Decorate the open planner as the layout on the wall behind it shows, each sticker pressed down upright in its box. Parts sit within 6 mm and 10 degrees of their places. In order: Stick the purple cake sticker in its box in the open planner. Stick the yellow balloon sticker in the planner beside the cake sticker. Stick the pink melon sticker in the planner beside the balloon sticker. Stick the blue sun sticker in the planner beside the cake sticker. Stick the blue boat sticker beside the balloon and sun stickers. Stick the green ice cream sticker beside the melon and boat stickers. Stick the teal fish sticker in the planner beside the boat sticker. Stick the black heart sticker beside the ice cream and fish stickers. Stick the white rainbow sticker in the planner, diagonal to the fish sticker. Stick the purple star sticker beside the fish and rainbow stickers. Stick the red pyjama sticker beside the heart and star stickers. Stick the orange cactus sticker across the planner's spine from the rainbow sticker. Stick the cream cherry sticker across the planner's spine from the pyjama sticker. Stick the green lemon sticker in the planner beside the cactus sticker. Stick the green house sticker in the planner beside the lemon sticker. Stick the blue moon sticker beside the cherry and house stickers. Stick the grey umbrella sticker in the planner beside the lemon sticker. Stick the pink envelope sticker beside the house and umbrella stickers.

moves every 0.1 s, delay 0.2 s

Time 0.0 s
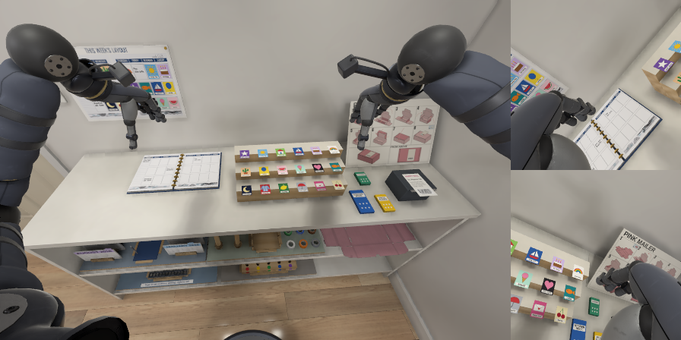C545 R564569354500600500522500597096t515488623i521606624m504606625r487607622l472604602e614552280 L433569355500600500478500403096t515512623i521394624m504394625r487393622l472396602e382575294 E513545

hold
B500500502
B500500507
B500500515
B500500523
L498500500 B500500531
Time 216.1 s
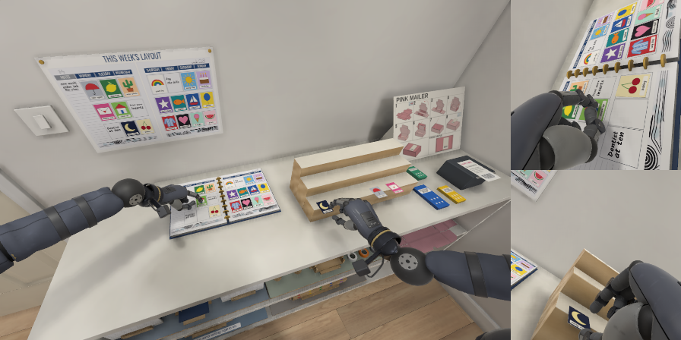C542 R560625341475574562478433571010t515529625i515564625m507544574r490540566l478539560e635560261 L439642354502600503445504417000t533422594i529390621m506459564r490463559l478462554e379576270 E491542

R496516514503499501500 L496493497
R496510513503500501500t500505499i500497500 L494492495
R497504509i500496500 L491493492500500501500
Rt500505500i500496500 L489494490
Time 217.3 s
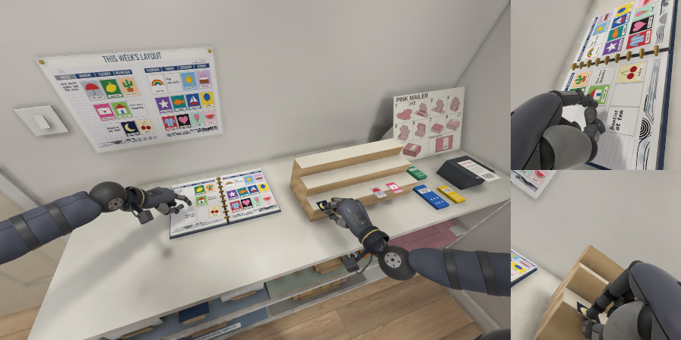C542 R559631347474571566478429567000t515539624i516555626m507544574r490540566l478539560e633567267 L431638348502600503445503417000t533422594i529390621m506459564r490463559l478462554e373573262 E491542

Rt501504498i501492497m500500499r500500499l500500499
R500499500t501508497i502488496m500500497r500500497l501500497
Rt501511496i502488496
Rm500500497r500500497l501501497
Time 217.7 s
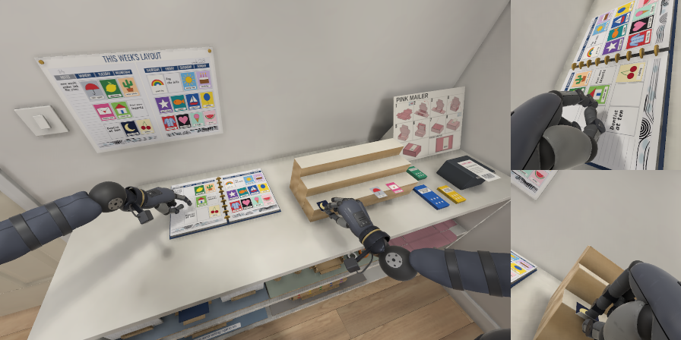C542 R559630347474571565478429567000t515540624i516553625m507544573r490540565l478539559e633566266 L431638347502600503445503417000t533422594i529390621m506459564r490463559l478462554e373573262 E491542

R500499500m500500497r500500497l501500497
R500495499m500500497r500500497l500500498
R500490499m500500497r500500497l500500498
R501483498m500500497r500500497l500500498
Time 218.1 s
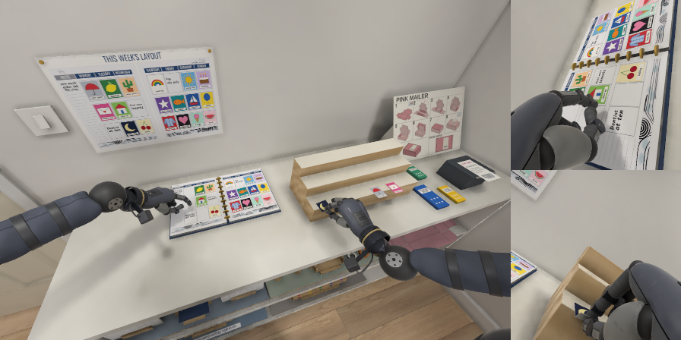C542 R559630347474571565478430567000t515541624i517551625m507544569r490540561l479539555e633566266 L431638348502600503445503417000t533422594i529390621m506459564r490463559l478462554e373573262 E491542

R500478497m500500497l500501498
R492480497500501501500
R482486498501501502500m500500497r500501498l500501499
R466493501501502502500
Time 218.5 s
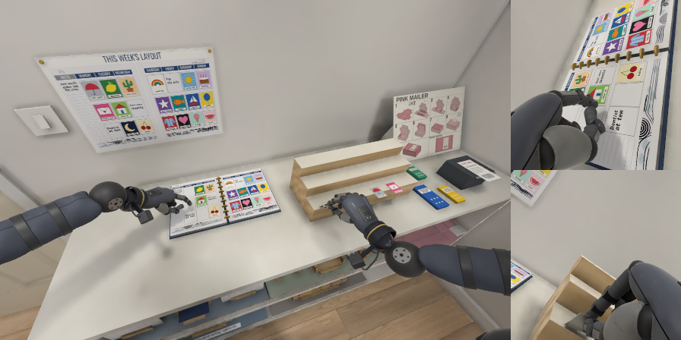C542 R559622346474571566478429567000t515541624i517551625m507544565r490540558l479540553e635562264 L431638348502600503445503417000t533422594i529390621m506459564r490463559l478462554e373573262 E491542

R453498503501502502500e483528535
R445502504501502502500m500501499r499501499l500501499
R444504504501502501500
R444506504500502501500
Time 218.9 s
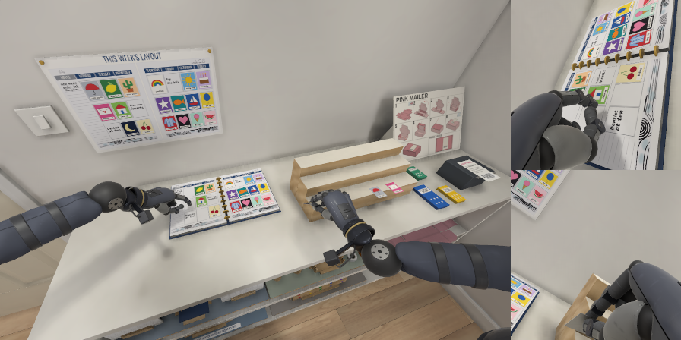C542 R545619346473569567482428567000t515541624i517551625m507544563r491541557l478541552e631569272 L431638348501600503445503417000t533422594i529390621m506459564r490463559l478462554e373573262 E491542

R444506504500502502500t502511496r500502499
R443507504501502502500e452535536
R444507504501502501500e448532532
R444507504501502501500e446530527
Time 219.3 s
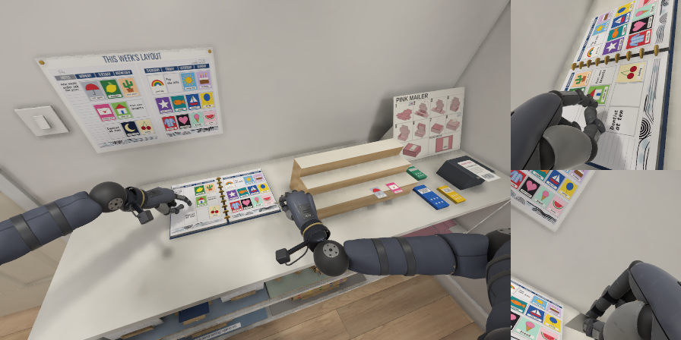C542 R518622348474568568486427567000t515541624i517552625m507545562r490542556l478542551e615586289 L431638348501600503445503417000t533422594i529390621m506459564r490463559l478462554e373573262 E491542

R444507504500502502500e445527521
R444507504500502502500e443524516
R444508503501502502500e443521512 L500500500
R444509503501502502500e442518508
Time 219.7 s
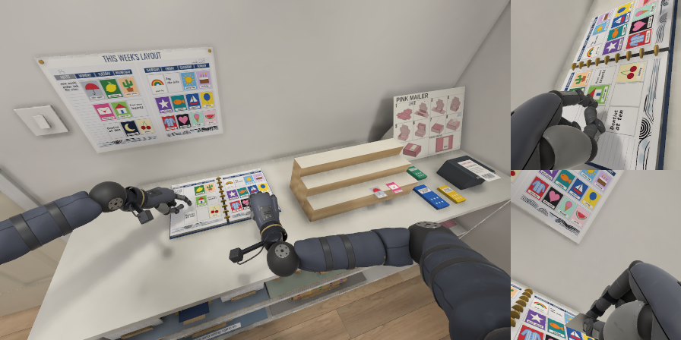C542 R494625350474567570490426567000t515541624i517552625m507545562r490543556l478542551e592599301 L431638348501600503445503417000t533422594i529390621m506459564r490463559l478462554e373573262 E491542

R444509504e442515504
R445511504500502502500e443512500
R449513503501502502500e445510496
R460514502501502502500e456507493
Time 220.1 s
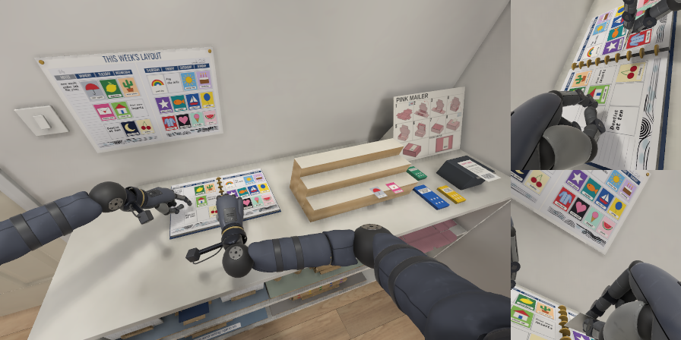C542 R470629352475566571493426567000t515541624i517552625m507545562r490543556l478542551e567607305 L431638348501600503445503417000t533422594i529390621m506459564r490463559l478462554e373573262 E491542

R474516501
R488516500500501501500
R498515500
R501512498
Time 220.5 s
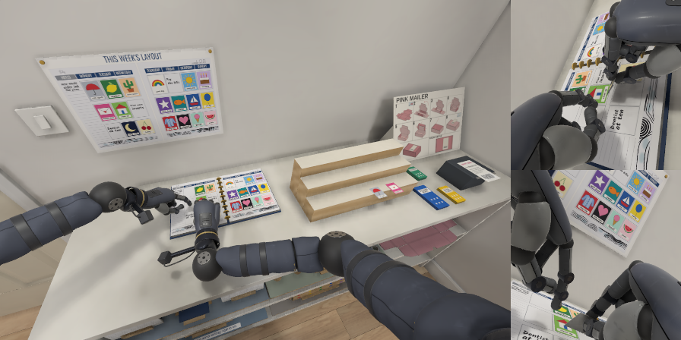C542 R454636353476565572497425566000t515541624i517552625m507545562r490543556l478542551e548610302 L432639348502600503445503417000t533422594i529390621m506459564r490463559l478462554e373573262 E491542

R501511496
R501509496
R501507498
R501504499
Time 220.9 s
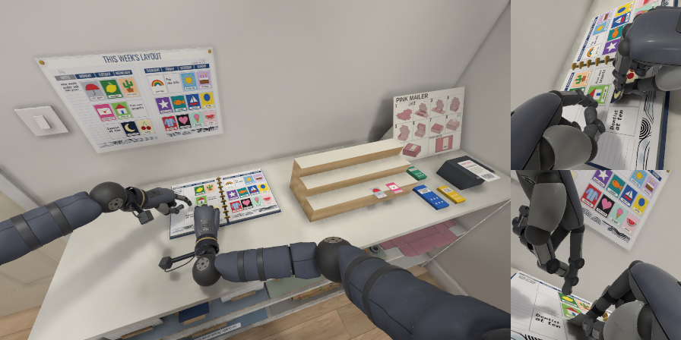C542 R454641352476565572497425566000t515541624i517552625m507545562r490543556l478542551e546613300 L431639348502600503445503417000t533422594i529390621m506459564r490463559l478462554e373573262 E491542

hold
hold
R500499500
hold
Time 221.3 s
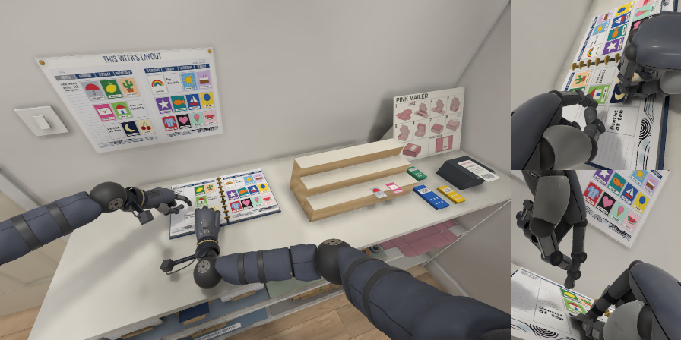C542 R455643351476565572497425566000t515541624i517552625m507545562r490543556l478542551e546613299 L431638348502600503445503417000t533422594i529390621m506459564r490463559l478462554e373573262 E491542

hold
L507502500
L514504500
L519508500
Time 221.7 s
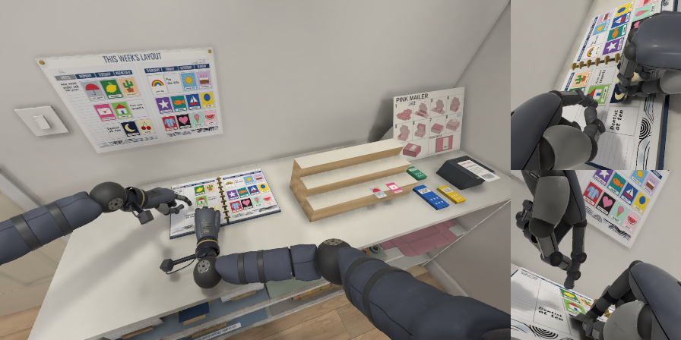C542 R455643351476565572497425566000t515541624i517552625m507545562r490543556l478542551e546613299 L432639348501600503445503417000t533422594i529390621m506459564r490463559l478462554e373573262 E491542

L519510500e507505510
L516511500
L510511500
L504514498
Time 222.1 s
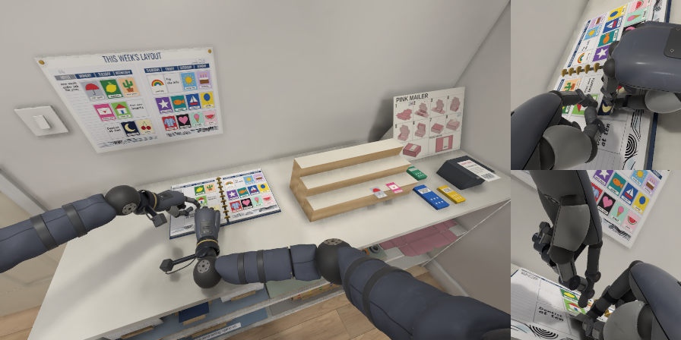C542 R454642351476565572497425566000t515541624i517552625m507545562r490543556l478542551e546613299 L439642348502600503445503417000t533422594i529390621m506459564r490463559l478462554e376575266 E491542

L498515496
L493516495
L490518493499500500500
L491517495i498505503
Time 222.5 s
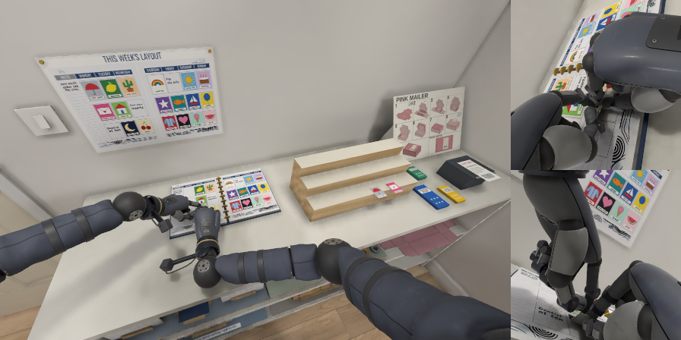C542 R455642351476565572497425566000t515541624i517552625m507545562r490543556l478542551e546613299 L441646347502600503445504417000t533422594i529389620m506459564r490463559l478462554e377578266 E491542

hold
Li495512506
L497511498
Rt501508497i501493497 Li494514507
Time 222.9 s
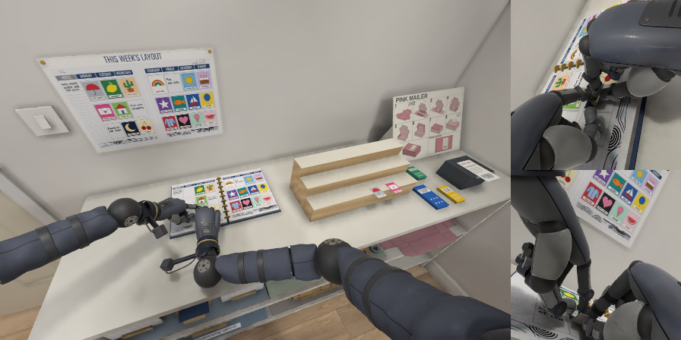C542 R454642352476564573497425566000t515541624i517552625m507545562r490543556l478542551e546613300 L439649347505600506445508417000t533422594i532380616m506459564r490463559l478462554e376579264 E491542

Rt500503499i500498499 Li494515507
Rt500499500i500501500 Li494516507
Rt500498500i500502500 Li495514506
Rt500497500i500503500 Li495515506
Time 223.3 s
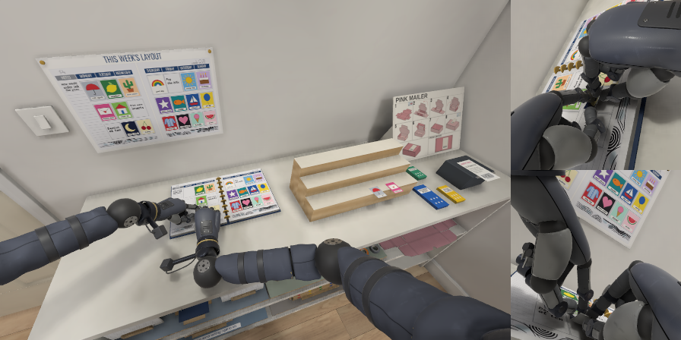C542 R454642352476564572497425566000t515541624i516552625m507545562r490543556l478542551e546613300 L439648346506600507444509417000t533422594i531381617m506459564r490463559l478462554e375579264 E491542

Rt500496500i499505500 Li495516507
Rt500490500i498511500m500499505r500498504l501498502 Li495517507
Rt501489500m500499504r500499503l501498505 Li495519507
Rt500489499m500499507r500498507l500499504 Li494520507
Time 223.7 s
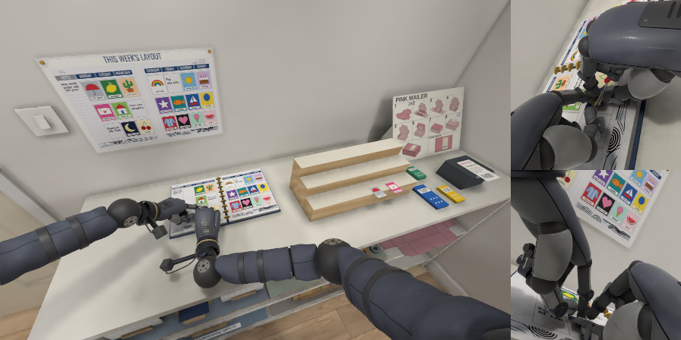C542 R454642352476564573497425566000t515536624i516556625m507545563r490543556l478542551e546613300 L439648347506600507444509417000t533422594i530381618m506459564r490463559l478462554e375579264 E491542

Rt500489500i500502500m499500504r500499504l500499503 Li494521507
Rm499501504l500500502 Li494522507
R499501498t500490501m500500502r500500502 Li494523507
R499500497t500490502m500500502r500500502l500500502 Li494524507
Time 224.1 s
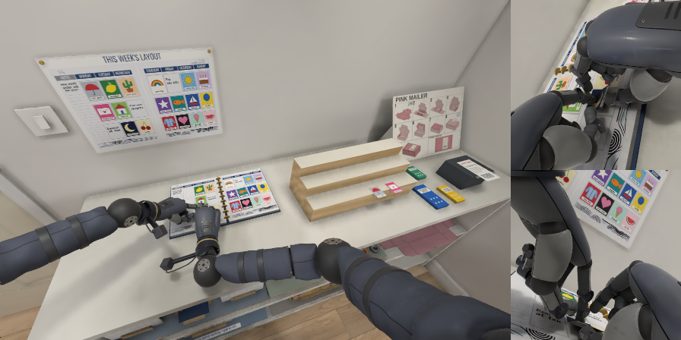C542 R454642352476564573498425566008t516531623i515564625m506544570r490540562l478539556e546613300 L439648347506600507444509417000t533422594i530384619m506459564r490463559l478462554e375579264 E491542

R500499495m500500502r500500502 Li494525507
R500498493t499491502m500500502r500500502l500500502 Li494526507
R501498490m500500502r500500502e503499501 Li494526507
R502498487l501500501 Li494527507
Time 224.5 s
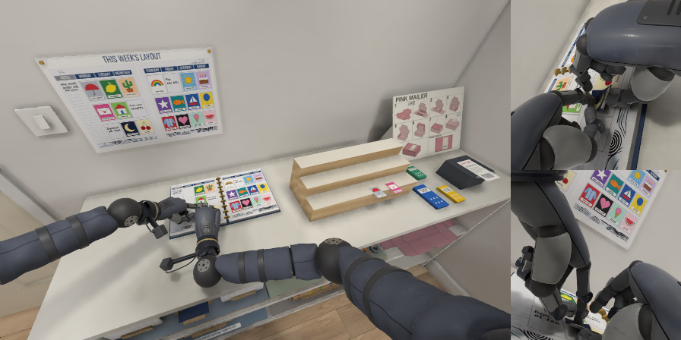C542 R455641352476564573498425566012t516527624i515564625m506544572r490540564l478539558e546613300 L440648347506600507444509418000t533422594i529385619m506459564r490463559l478462554e375579264 E491542

R503497490
R504496491t499498501 L494512498i495528507
R511492491500499500500t500504500 L499504500i495529507
R521489492499497500500t500508500 L504496503i495530506
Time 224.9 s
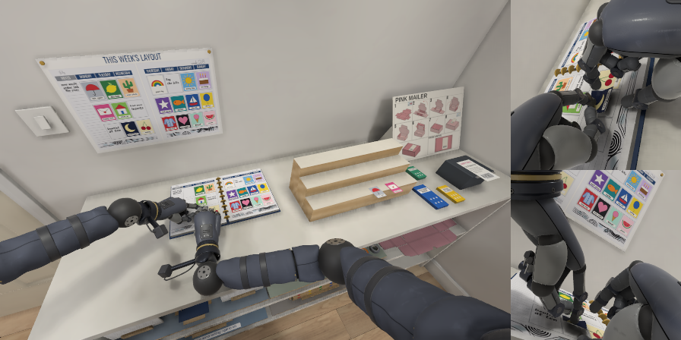C542 R456639347475564572498425566018t515521625i515564625m506544574r490540566l479539559e547613300 L440648347506600507444509417000t533422594i529386619m506459564r490463559l478462554e375579264 E491542

R535488496498496501500e543492507 L505491501i496527505
R546487499499496501500t500505499e553487507 L504489497i498517502
R552487501499496501500e558484503 L504494492i500506501
R553488501499496501500e559482499 L503501490i502488499
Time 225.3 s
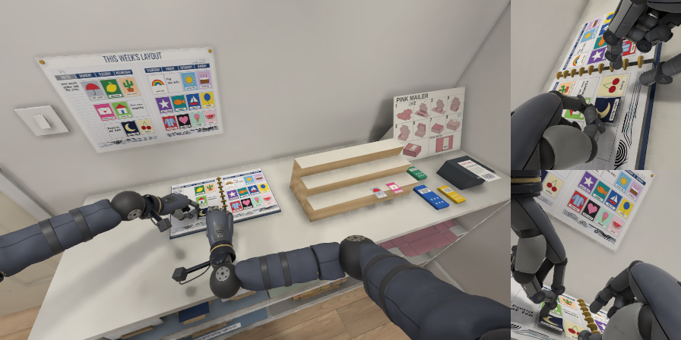C542 R468635343472565570495426567011t515528625i515564625m506544574r490540566l479539559e560612300 L442644347503600504445505417000t533422594i524412626m506459564r490463559l478462554e377578266 E491542

R553490503499497500500e558478496 L499512490i504479496
R553491504499497500500 L495517494i504480496
R553492505499497501500 L495514496i503489497
R553493505499496501500 L498510498i502494498
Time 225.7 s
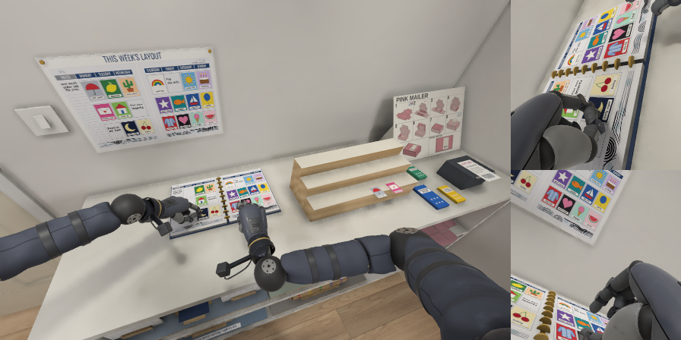C542 R490630344468566568492427568010t515529624i515564625m506544574r490540566l479539559e585604301 L442645344503600503445504417000t533422594i526399624m506459564r490463559l478462554e376578265 E491542

R553494506499497501500 L503500500i501497499
R554494507498497501500 L507492500
R554494506499497500500e544461473 L508491496
R554494505499497500500 L505496490i500501500
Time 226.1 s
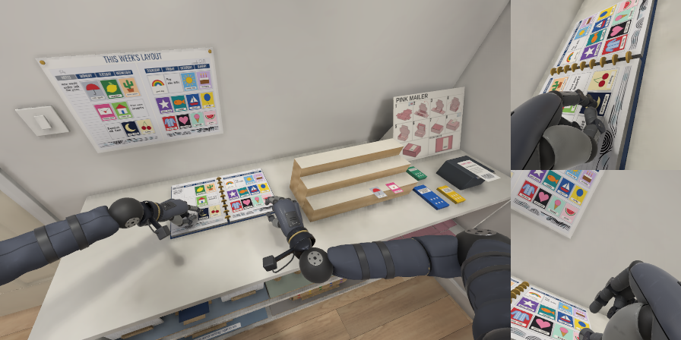C542 R513626346463567565490428569010t515529624i515564625m506544574r490540566l479539559e609592293 L442646343503600503445505417000t533422594i529389621m506459564r490463559l478462554e375578263 E491542

R553494504499497501500 L499507489
R553494505499497501500 L495514493i500501500
R554496506499497500500 L495512497
R554497506499497500500 L497507499i499502501
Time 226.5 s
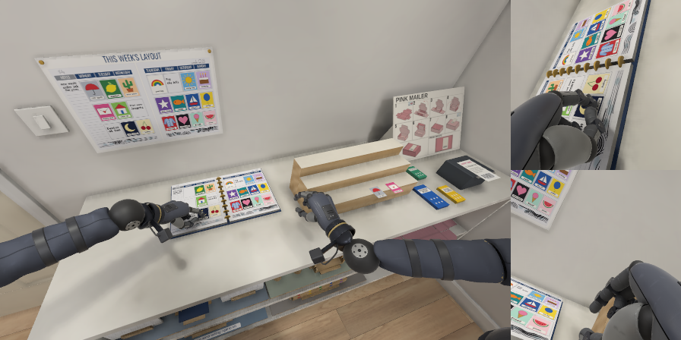C542 R536624348460567562487429569010t515529624i515564625m506544574r490540566l479539559e626576279 L443646340502600503445503417000t533422594i529389621m506459564r490463559l478462554e375578263 E491542

R554498506499497501500 L502499501i499503502
R554498507498497501500 L504491503e501493507
R554498507498497501500 L501487506i499505502
R554498506499496501500 L494485510i500503501
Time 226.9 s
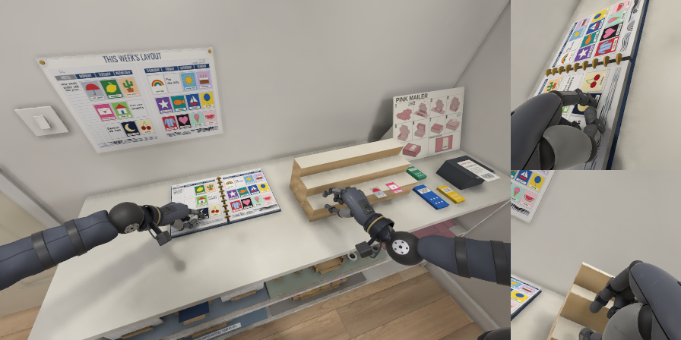C542 R560622350457568559484430569010t515529624i515564625m506544574r490540566l479539559e634563265 L443646340503600503445504417000t533422594i529388621m506459564r490463559l478462554e375579262 E491542

R554499505499496501500 L484484518i500501500
R553500506499497501500 L476484526
R552501508499497501500 L471488532
R552502508499496501500 L468493535i500499500
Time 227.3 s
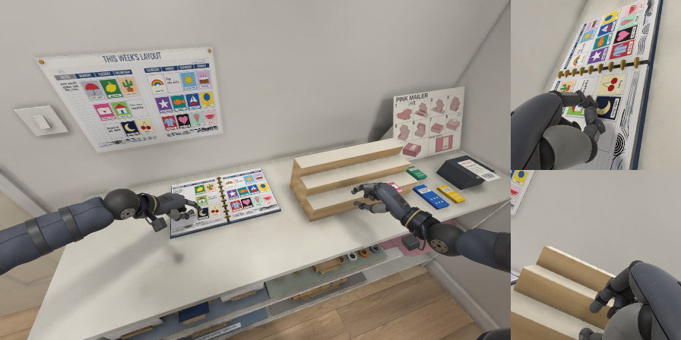C542 R583621353453569555481431570010t515529624i515564625m506544574r490540566l479539559e637555257 L439639346502600503445503417000t533422594i529391622m506459564r490463559l478462554e374575264 E491542

R550504508498495501500 L467497536
R544506508498496501500 L466500536
R531508508498497501500 L468502534
R516508507499497500500 L471503531
